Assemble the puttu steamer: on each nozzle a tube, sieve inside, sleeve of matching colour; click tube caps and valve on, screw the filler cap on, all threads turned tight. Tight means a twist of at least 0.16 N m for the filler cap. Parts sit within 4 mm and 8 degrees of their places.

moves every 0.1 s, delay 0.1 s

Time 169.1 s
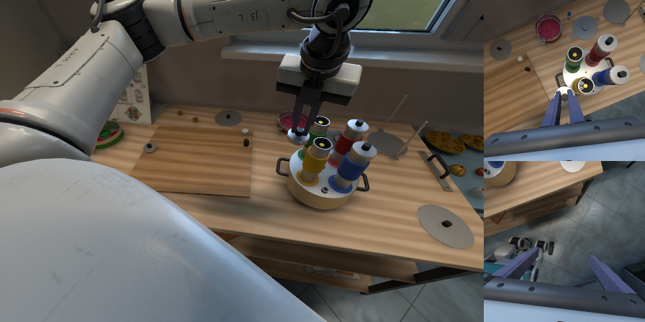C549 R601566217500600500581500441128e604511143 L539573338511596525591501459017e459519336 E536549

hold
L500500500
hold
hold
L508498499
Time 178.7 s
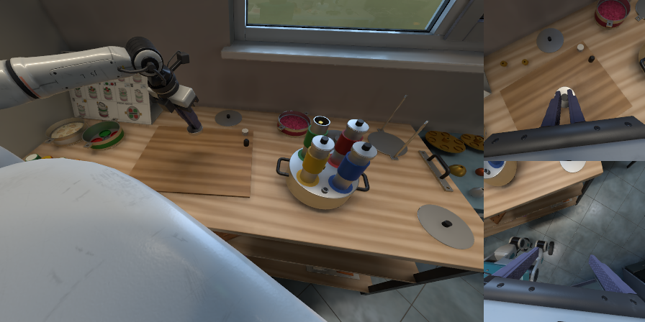C549 R601566217500600500581500441128e604511143 L464598377518593533588500452017e391536312 E536549

L551482492500502500500e531492528
L551482492e535489527
L551482491500501499500
L551483491500502499500
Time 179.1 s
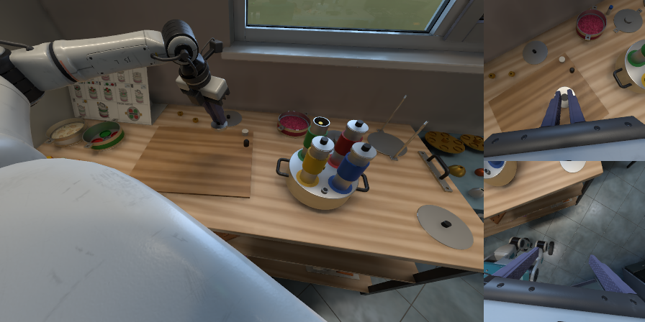C549 R601566217500600500581500441128e604511143 L489589373519593532586500449017e408531327 E536549

L552483491
L552483491500501500500
L552483491501502500500
L552484491e548487512
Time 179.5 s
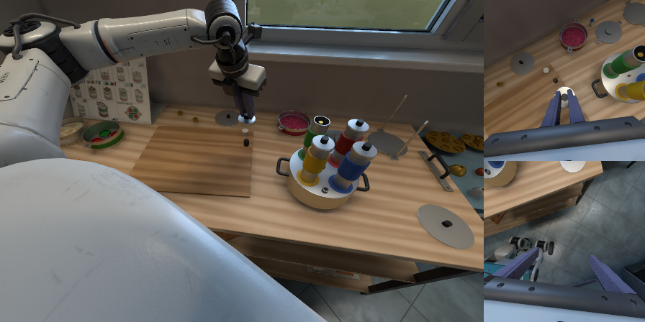C549 R601566217500600500581500441128e604510143 L512581369519593531585500448017e428527335 E536549

L551484492500502499500e548485508
L551485491
L548487492
L543489493501501500500
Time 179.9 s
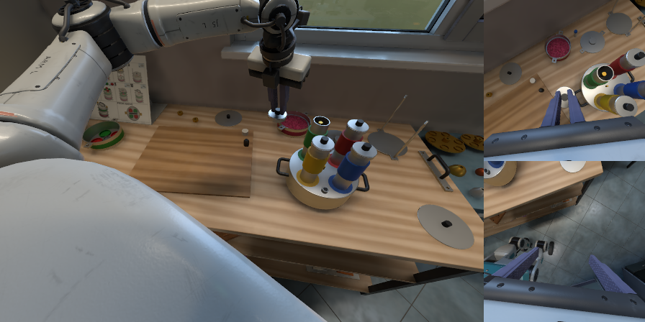C549 R601566217500600500581500441128e604511143 L535575364520593531584500446017e449522337 E536549

L531492495
L518495497
L508498499
hold
